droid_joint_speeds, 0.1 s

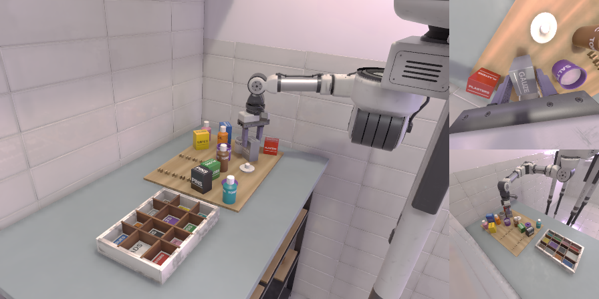R joints 80 90 -95 107 88 -85 -129, 673 -222 76, 0 0 -100, 42 91 0, 50. Torso joints 657. Base. Camera 140 711 562, 52 -74 -44, -80 -60 6

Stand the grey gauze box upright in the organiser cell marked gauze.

[0.00, 0.00, 0.00, 0.00, 0.00, 0.00, 0.00, 0.91, 0.000, 0.000, 0.000, 0.00]
